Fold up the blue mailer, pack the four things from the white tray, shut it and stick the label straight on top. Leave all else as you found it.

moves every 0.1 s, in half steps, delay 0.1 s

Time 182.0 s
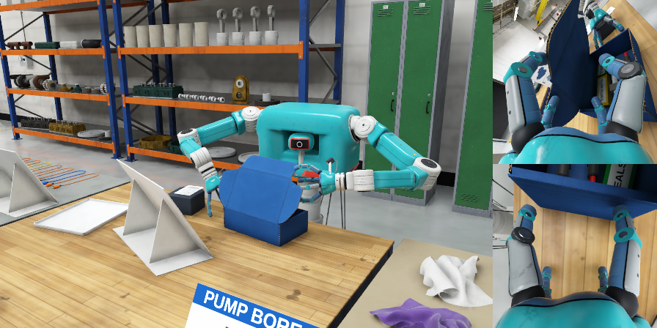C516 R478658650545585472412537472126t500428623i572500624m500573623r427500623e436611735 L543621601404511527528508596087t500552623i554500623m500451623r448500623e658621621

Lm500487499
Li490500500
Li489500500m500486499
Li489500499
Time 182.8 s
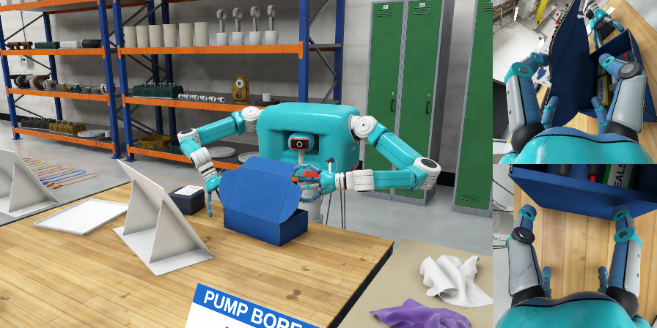C516 R478658650545585472412537472126t500428623i572500624m500573623r427500623e436611735 L543621602405511527528508596089t500552623i552500623m500450623r448500623e658621621

R499484506t500502500i498500500m500497501r503500501 Lm500484498
R496454519t500508503i488500503m500488504r513500504 Lm500483498
R505440525t500505500i496500499m500495500r505500500 Li491500500
R529450523499504504500t500502500i499500500m500499500r501500500
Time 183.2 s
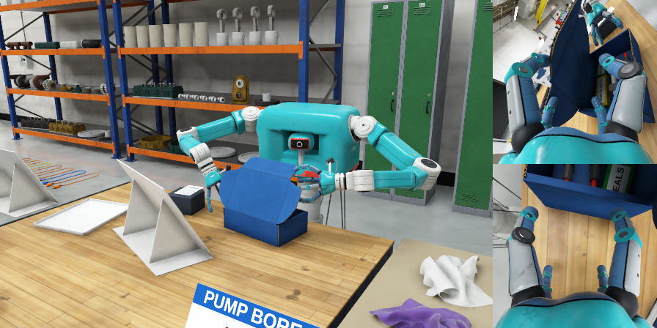C516 R478652652545585471412537472122t500432625i566500625m500567625r433500625e435608737 L543621601405511527528508596091t500552623i551500623m500448623r448500623e658621621

R548466517497508507500t500506501i492500502m500491502r509500502 Lm500485497
R554472513495508505500t500499499i501500499m500502499r499500499 Li493500500
R554472513495508505500t500502499i499500498m500500498r501500498 L500496502496500501500
R555474511497508505500t500501498m500503497
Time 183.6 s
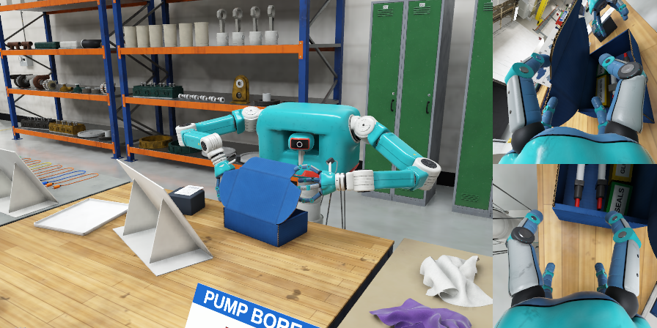C516 R488645656540586467409533476115t500435624i563500625m500563625r437500625e434604738 L543621601405511528528508596091t500552623i551500623m500448623r448500623e658621621

R558476504497508505500t500504499i499500498m500494498r501500498
R558482496497508505500t500504500i496500500m500497500r504500500 Li494500501
R559488488495508505500t500504500i495500500m500496500r505500500 Lm500486498
R558492482495508505500t500503500i495500500m500495500r506500500 Li494500501
